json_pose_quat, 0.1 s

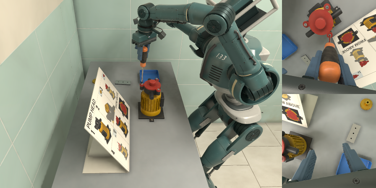R 403 -286 280, 39 15 -91, 35 -94 0, 56. L 433 -86 338, 4 -6 -100, 85 53 0, 29. Base. Camera 644 824 808, -18 -78 -59, -98 20 3
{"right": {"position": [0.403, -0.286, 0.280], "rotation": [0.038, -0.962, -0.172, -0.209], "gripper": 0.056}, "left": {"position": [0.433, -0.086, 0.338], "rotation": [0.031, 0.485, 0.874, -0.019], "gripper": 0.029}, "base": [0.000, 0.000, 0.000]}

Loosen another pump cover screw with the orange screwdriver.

{"right": {"position": [0.404, -0.286, 0.279], "rotation": [0.037, -0.962, -0.172, -0.208]}, "left": {"position": [0.433, -0.086, 0.335], "rotation": [0.028, 0.483, 0.875, -0.021], "gripper": 0.000}}
